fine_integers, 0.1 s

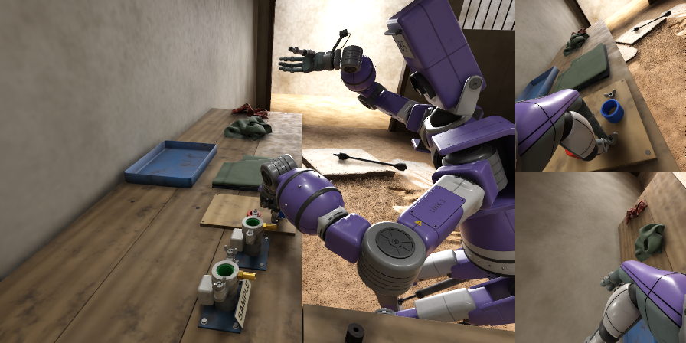R 609 -202 453, 89 44 15, 46 -80 -39, 96, tips 15 -12 123, 21 106 124, 4 106 125, -13 107 122. L 522 186 38, 0 0 -100, -46 89 0, 0, tips 15 -38 124, 17 -51 125, 6 -44 66, -10 -41 58. Base. Camera 343 879 520, 29 -86 -43, -94 -33 3
60949,-20240,45294,-17156,-465,-18126,9600,1492,-1202,12307,2112,10563,12425,394,10632,12533,-1256,10667,12163,52227,18631,3797,7391,-30510,16,0,1467,-3816,12358,1666,-5125,12515,642,-4383,6648,-1000,-4094,5818,0,0,0

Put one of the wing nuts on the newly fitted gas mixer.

60939,-20245,45296,-17155,-465,-18126,9600,1492,-1200,12307,2112,10562,12425,393,10631,12533,-1256,10666,12164,52272,19812,6882,9998,-29769,-51,0,1587,-4941,11949,1855,-3915,12015,642,-4381,6411,-997,-4130,5731,0,1,0
